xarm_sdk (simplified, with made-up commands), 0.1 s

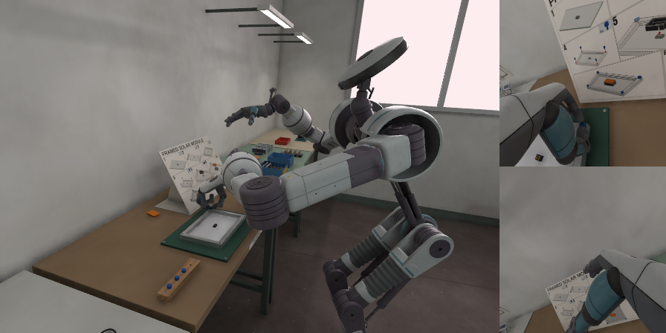R 609 -338 1165, 49 76 -43, 82 -57 -9, 119, tips 21 -14 152, 30 130 154, 6 130 155. L 708 -41 830, -2 0 -100, -98 -21 2, 2, tips 24 -41 133, 27 -72 136, 9 -56 79. Camera 549 1076 1385, 0 -95 -30, -100 -1 4
right.set_servo_cartesian([609.4, -338.4, 1165.2, -168.4, -64.1, 44.6])
right.set_gripper_position(850)
right.move_thumb(21.3, -13.5, 151.9)
right.move_index(29.9, 129.6, 153.6)
right.move_middle(5.7, 130.2, 154.5)
left.set_servo_cartesian([708.3, -40.9, 829.6, 179.0, 0.0, -77.7])
left.set_gripper_position(13)
left.move_thumb(23.9, -41.4, 133.4)
left.move_index(27.2, -71.5, 135.8)
left.move_middle(8.9, -55.7, 78.8)

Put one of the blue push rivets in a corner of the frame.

right.set_servo_cartesian([609.3, -338.4, 1165.3, -168.5, -64.1, 44.7])
left.set_servo_cartesian([708.1, -40.8, 829.9, 179.0, 0.0, -77.7])
left.set_gripper_position(15)
left.move_thumb(24.0, -41.2, 132.9)
left.move_index(27.4, -71.8, 135.3)
left.move_middle(8.9, -55.7, 78.7)
